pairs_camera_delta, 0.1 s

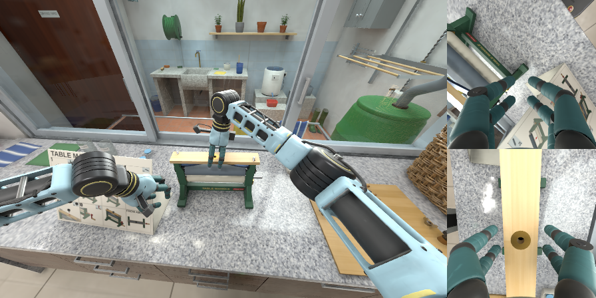R -31 29 584, -17 76 63, 1 -64 77, 72, tips 19 -45 131, 19 43 131, -19 44 131, -19 -44 131. L -207 152 481, 19 47 86, -72 66 -20, 19, tips 18 18 131, 19 -17 131, -19 -18 131, -19 18 131. Base. Camera 630, 0 -76 -65

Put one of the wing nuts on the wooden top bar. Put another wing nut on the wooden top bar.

R: position x=+4 y=-7 z=-12 rotation rx=+0.9 ry=-1.5 rz=-1.3 grip=+1 index index_x=+0 index_y=+2 index_z=+0 middle middle_x=+0 middle_y=+1 middle_z=+0 ring ring_x=+0 ring_y=+0 ring_z=+0 | L: position x=-1 y=+0 z=+0 grip=+1 thumb thumb_x=+0 thumb_y=+0 thumb_z=+0 index index_x=+0 index_y=-1 index_z=+0 middle middle_x=+0 middle_y=-1 middle_z=+0 ring ring_x=+0 ring_y=+1 ring_z=+0 | base forward=+0 left=+0 turn_left=+0.0
